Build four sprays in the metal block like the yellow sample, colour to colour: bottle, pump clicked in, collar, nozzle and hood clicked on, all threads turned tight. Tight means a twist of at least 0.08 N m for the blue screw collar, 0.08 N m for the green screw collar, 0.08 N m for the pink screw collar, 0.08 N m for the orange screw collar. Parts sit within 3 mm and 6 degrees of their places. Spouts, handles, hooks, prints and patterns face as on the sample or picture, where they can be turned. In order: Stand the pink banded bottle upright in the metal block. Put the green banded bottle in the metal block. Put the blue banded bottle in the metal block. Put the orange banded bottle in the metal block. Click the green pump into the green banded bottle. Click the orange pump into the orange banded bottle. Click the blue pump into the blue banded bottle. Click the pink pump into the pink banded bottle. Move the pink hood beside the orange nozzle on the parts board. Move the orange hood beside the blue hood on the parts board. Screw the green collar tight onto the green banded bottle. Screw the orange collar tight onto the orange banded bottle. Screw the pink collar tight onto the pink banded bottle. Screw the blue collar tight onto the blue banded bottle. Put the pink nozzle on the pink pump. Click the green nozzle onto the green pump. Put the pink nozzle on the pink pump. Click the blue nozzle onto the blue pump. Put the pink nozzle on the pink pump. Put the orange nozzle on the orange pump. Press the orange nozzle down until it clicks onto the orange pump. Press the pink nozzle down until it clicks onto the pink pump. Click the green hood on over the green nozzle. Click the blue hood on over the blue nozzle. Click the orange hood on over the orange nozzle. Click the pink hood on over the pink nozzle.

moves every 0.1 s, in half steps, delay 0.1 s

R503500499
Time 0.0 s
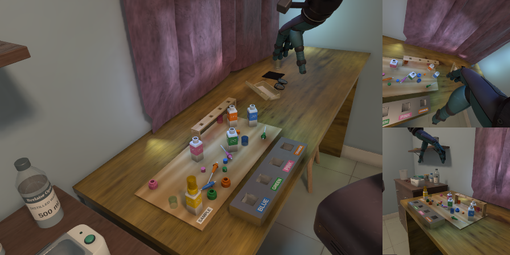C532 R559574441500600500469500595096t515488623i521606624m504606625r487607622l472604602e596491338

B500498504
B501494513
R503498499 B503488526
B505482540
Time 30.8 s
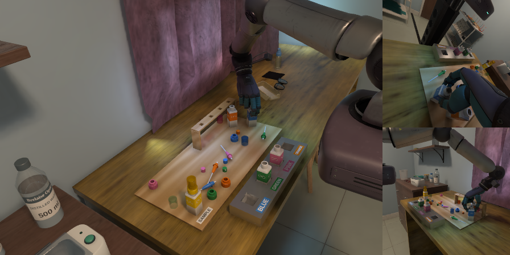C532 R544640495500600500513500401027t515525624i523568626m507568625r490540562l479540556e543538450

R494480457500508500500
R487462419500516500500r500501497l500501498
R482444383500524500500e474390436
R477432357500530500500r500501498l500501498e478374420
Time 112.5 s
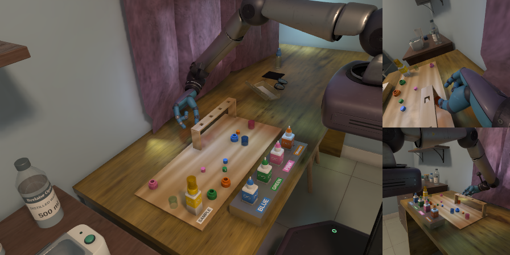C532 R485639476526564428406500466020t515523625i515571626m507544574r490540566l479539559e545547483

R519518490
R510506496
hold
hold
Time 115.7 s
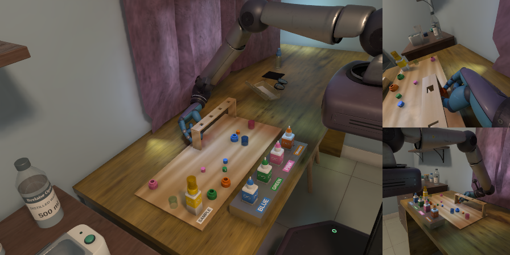C532 R488649470526564428406500467010t515528624i515562626m507544568r490540560l479540554e544551482

R470446521m500500497r500501498l500501499e503488503
R482428512e507460505
R499408504e509426499
R513394494e510402491
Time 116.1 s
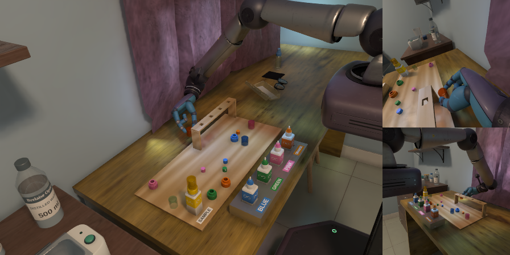C532 R484639474526564428406500467010t515528624i515562626m507544564r490541558l478541553e544548482

R540406479e517392490
R576434459e527392491
R616466441e540396497
R642486425e546406499
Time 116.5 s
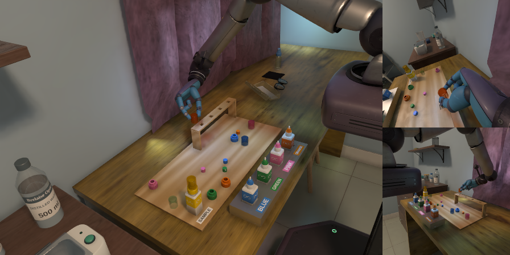C532 R492625469525564428406500467010t515528624i515562626m507544564r490542558l478541553e547530481

R655500417e547422501
R661514415e543444506
R644544424e529484518
R615580438e511536532
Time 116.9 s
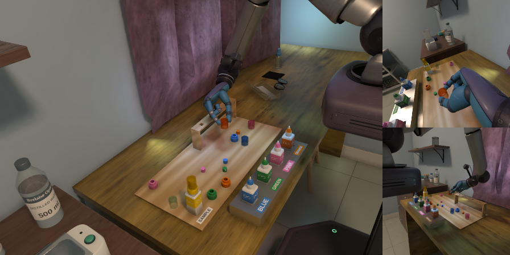C532 R517625456525564428406500467010t515528624i515562626m507544564r490542558l478541553e555515481

R576602459e497574540
R541600478
R519574490
R506540496
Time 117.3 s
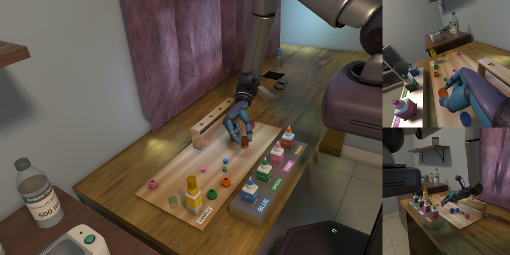C532 R530641449526564427406500467010t515528624i515562626m507544564r490542558l478541553e556524487

R503516499
hold
hold
hold
R501502498
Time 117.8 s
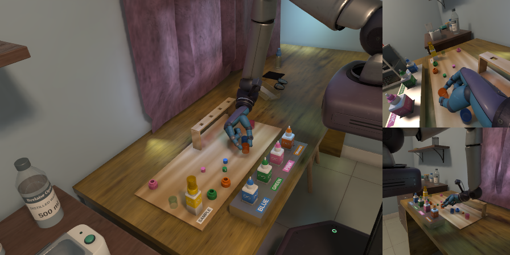C532 R530645449526564428406500467010t515528624i515562626m507544564r490542558l478541553e555529488

R501508498
R503518499
R502524501500498500500
R502524501
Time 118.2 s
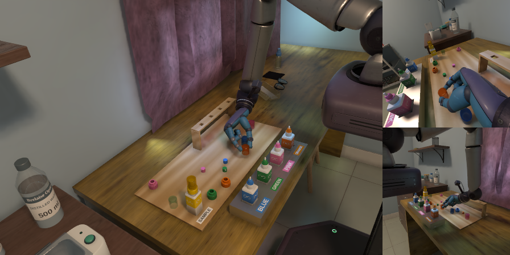C532 R530647448526564428406500467010t515528624i515562626m507544564r490542558l478541553e555530488

R503518499t500506499i501494499r500501500
Rt500502500i500498500r500501500
R500502500t500499500i500501500r500499500
R500500500500498500500t500497500i500503500r500499500
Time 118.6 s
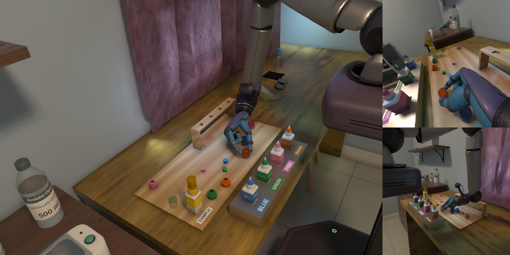C532 R530650448526564428406500466011t515527625i515563626m507544564r490542558l478541553e554533488

Rt500495499i500505499
Rt500493500i500509499m500499504r500500503l500500502
Rt500497500i500506499m500500504r500500504
Rm499500506r500499503l501498505
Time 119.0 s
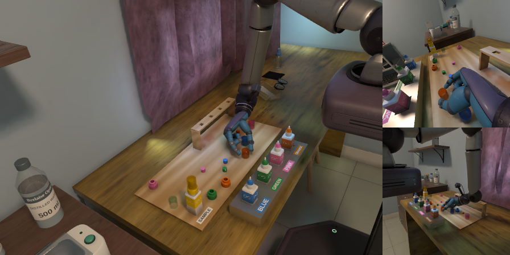C532 R530650449527564428406500465020t515522624i515570625m507544566r490541559l478541554e554533488

Rt500502500m499500506r500500502
R503494499m499500505r500500502l500499504
R503486499t500501500m500500502r500500502l500500502
R500466500506502502500i500499500m500500502r500500502l500500502
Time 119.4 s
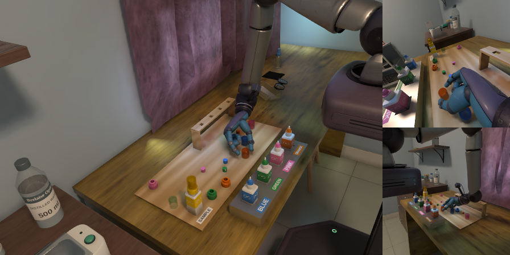C532 R530650448527564428406500465020t515523624i515572625m506544573r490541563l479539558e554533488

R497436501513506505500r500500502
R488406502526512510500r500500502e536376469
R482386502545520516500e559336450
R476376501562528518500e578314423
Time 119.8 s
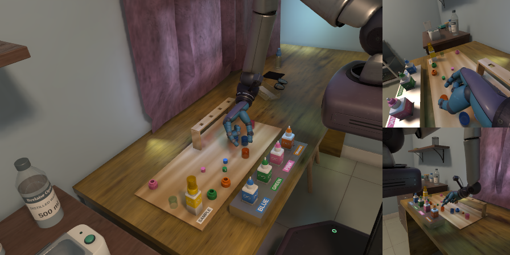C532 R528639449521572433405500469019t515523624i515571625m506543574r490541565l479539560e556522485

R472374500574532519500r500500501
R472380500576532515500t500487500i500512500
R474390500574530510500i500513500
R478404500567528505500t500488500e563390346
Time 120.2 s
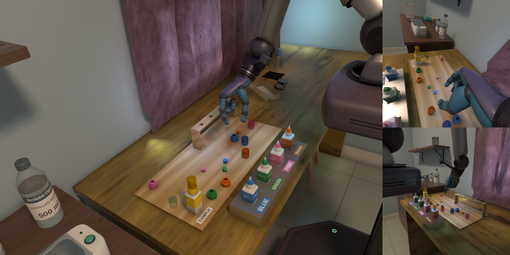C532 R522619451503594467401499487027t515518625i515576625m506543574r490541566l479539560e570491470

R483424500555524502500
R486444497540518501500
R492466499
R497482501510506502500
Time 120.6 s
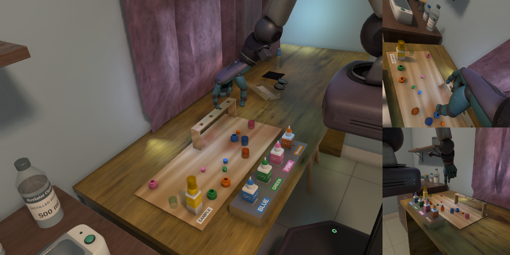C532 R519607452500600498400500500039t515509624i515584625m506544574r490541566l479539560e579475446

hold
hold
hold
hold
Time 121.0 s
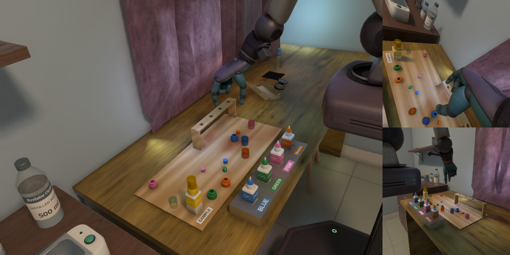C532 R518605452499600500400499502040t515509624i515584625m506544574r490541566l479539560e580474442

B499502500
B494507500
B485517500
B475528500
B467537500
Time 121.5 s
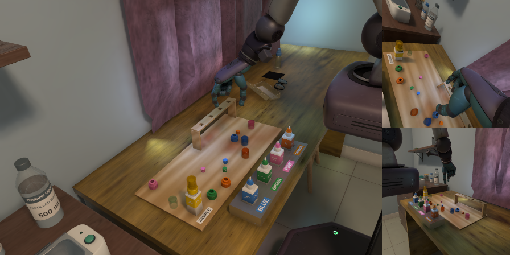C532 R519605449499600500400499502040t515509624i515584625m506544574r490541566l479539560e581473438

B461542500
B458545500
B458545500
B461543500
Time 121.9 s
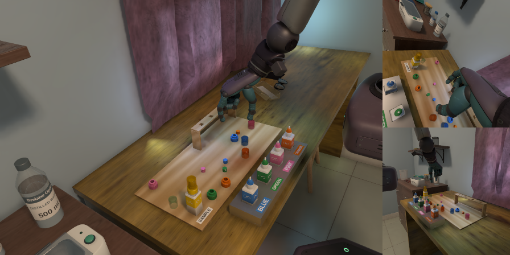C532 R522605425499600500400499502040t515509624i515584625m506544574r490541566l479539560e583473415

B466538500
R501500503 B473531500
B481522500
B490511500
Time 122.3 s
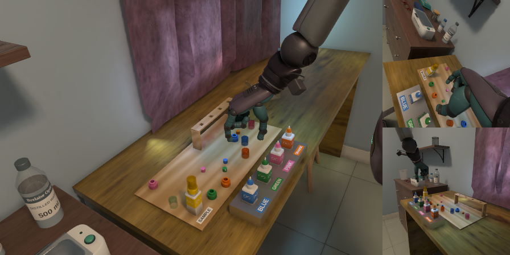C532 R524605402499600500400499502040t515509624i515584625m506544574r490541566l479539560e586474393

hold
hold
hold
hold
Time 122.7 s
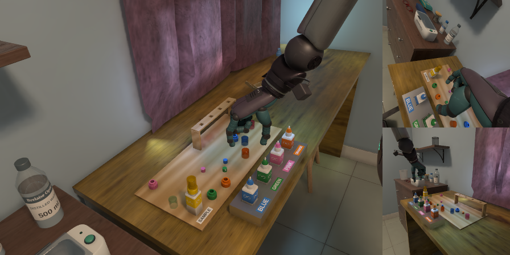C532 R525605399499600500400499502040t515509624i515584625m506544574r490541566l479539560e586474389

hold
hold
hold
hold
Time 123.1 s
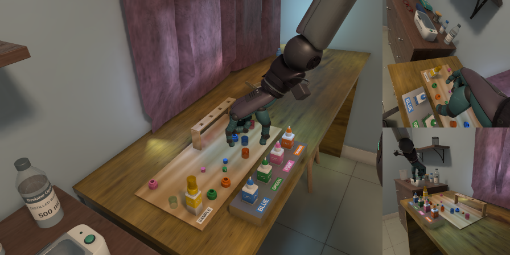C532 R524605399499600500400499502040t515509624i515584625m506544574r490541566l479539560e586474389

Rt500499500i500502500m500500501
Rt500494501i502508501m499501514
Rt500487500i505514501m499515536
Rt500482499i506515500m499545548
Rt500484498i507514498m501555536
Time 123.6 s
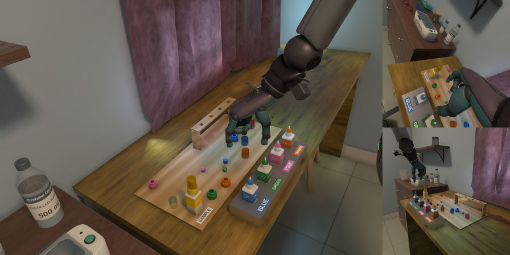C532 R524605399499600500400499502050t515503625i517592626m505544589r490541566l479539560e586474389

hold
Rm501527502
hold
hold
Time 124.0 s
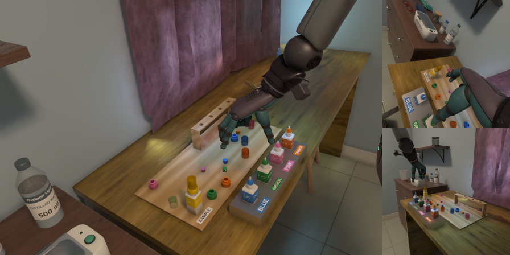C532 R524605399499600500400499502096t515488623i524606624m506599625r490541566l479539560e586474389

hold
R498498499499500502500
R492496499499502504500
R486494499500502506500e496502505
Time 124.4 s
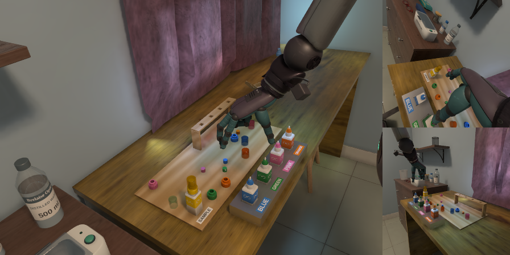C532 R524605399499600500400499502096t515488623i524606624m506606625r490541566l479539560e586474389

R479492498499504508500e495504507
R470490499498506510500e494504509
R463488500499508513500e492506510
R457486500499510514500e491506512
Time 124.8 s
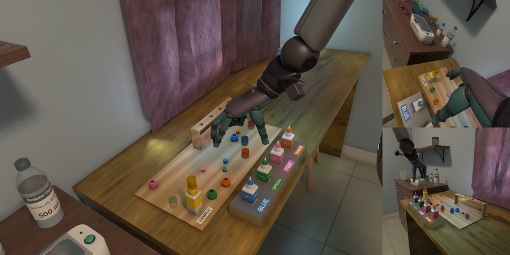C532 R519604398494600499400494505096t515488623i524606624m506606625r490541566l479539560e585474390

R454484501500510517500e490508513
R451484504500512517500e488508515
R450482508500516517500e487510516
R448482512500518517500e486510518
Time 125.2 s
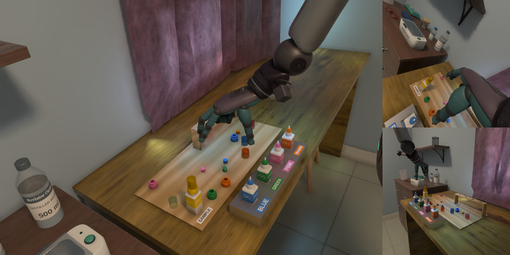C532 R511602399485599500402485511096t515488623i524606624m506606625r490541566l479539560e583475392

R451484515500522515500e486512518
R452484518503524514500e486512518
R458486520502526512500e487512521
R464490520503526508500e487514521
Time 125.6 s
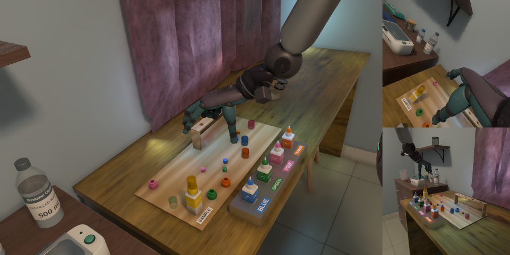C532 R501599401476597503406476523096t515488623i524606624m506606625r490541566l479539560e581477395

R471494523502528505500e487514521
R479498522500528500500e487514521
R486502520499530497500e487514521
R492506514498528493500e487514521
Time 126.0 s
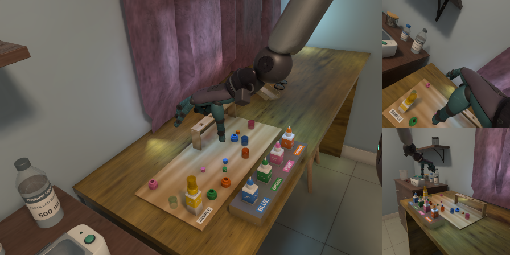C532 R496598405475597507411474538096t515488623i524606624m506606625r490541566l479539560e579479399

R500512511497528490500e487514521
R506514507494526487500e490514520
R510516502493524484500e490514520
R512516496491520484500e493512517
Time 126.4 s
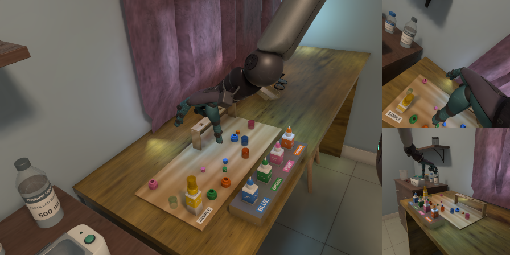C532 R495600407482598509417480553096t515488623i524606624m506606625r490541566l479539560e577482402

R514516491491516484500e493510517
R518516488491514484500e494510515
R516514487491512486500e495508513
R516512487491510486500e496508509
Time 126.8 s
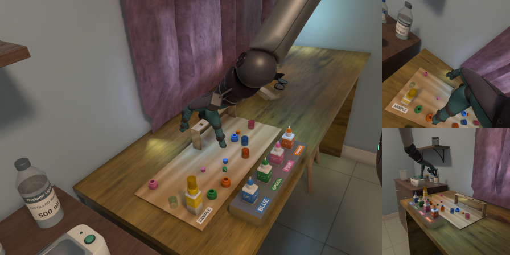C532 R498603406493600505421491561096t515488623i524606624m506606625r490541566l479539560e576484405

R513508488492508488500e497506507
R511506489493506491500e498504506
Re498502506
hold
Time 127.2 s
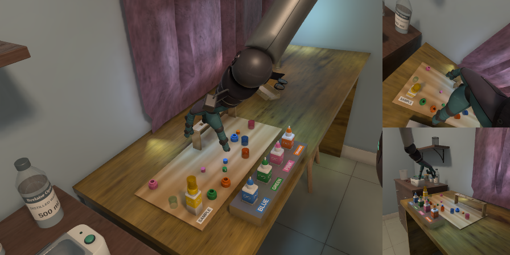C532 R500605403500600500424499565096t515488623i524606624m506606625r490541566l479539560e576485406

hold
hold
hold
hold
R504500501
hold
hold
R504498501
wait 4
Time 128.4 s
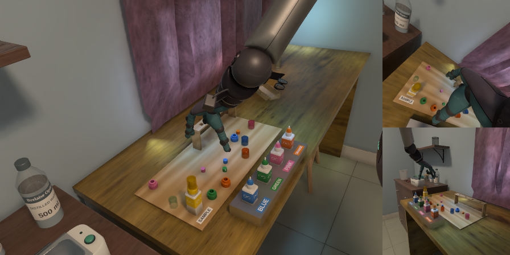C532 R500605403500600500424500565096t515488623i524606624m506606625r490541566l479539560e575485407

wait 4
R503500499t500503501i500498501m500499500
R503506499500508500500t500516501i500484501m500488500
R503516499500514500500i500485501
R503544499500516500500t500513500i500488500m500488500
R502574501500512500500t500510500i500490500m500488500
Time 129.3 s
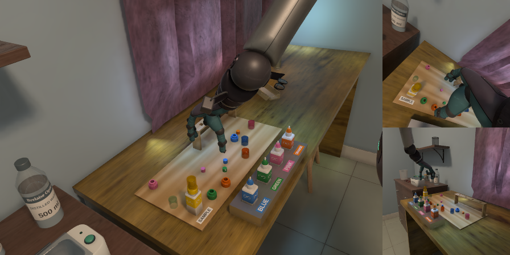C532 R500607403500600500428500569077t515502624i524591626m506596625r490541566l479539560e574486407

R504606501t500514500i500488500m500488500
R504624501t500514500i500489500m500488500
R504630500t500511500i500489500m500488500e423606538
R503624499t500502500i500495500m500489500e430608535
